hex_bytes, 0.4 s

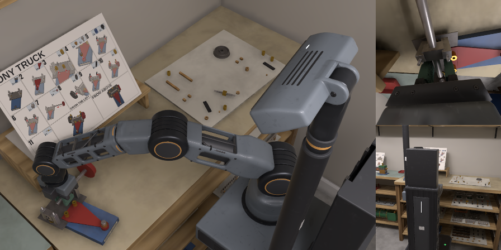R -367 1129 691, 0 100 0, 90 0 -43, 24. Base. Camera 1186, 0 76 65, 100 0 0

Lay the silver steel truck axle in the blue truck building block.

800800800800800800FFF800800800
